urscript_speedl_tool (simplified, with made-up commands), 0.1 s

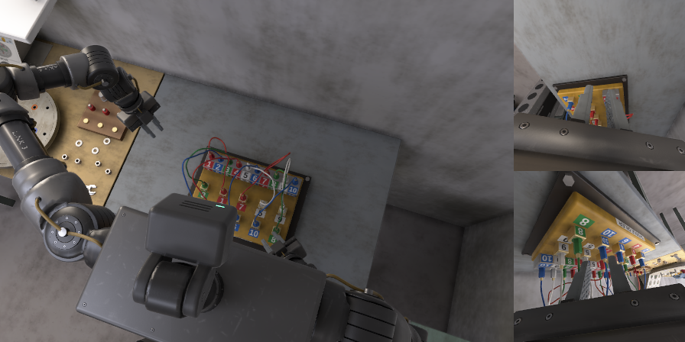R -5 1112 137, -39 71 58, -83 1 -56, 28. L -355 1041 464, 23 95 -21, 69 0 73, 21. Base. Camera 1238, -4 95 30, 100 4 0

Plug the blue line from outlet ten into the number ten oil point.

right: speedl(in_tool([0.143, -0.090, -0.127, -0.42, -0.02, -0.34]), a=5)
right: rq_move(190)
left: speedl(in_tool([0.000, 0.000, 0.000, 0.00, 0.00, 0.00]), a=5)
left: rq_move(206)
set_base([0.000, 0.000, 0.00])
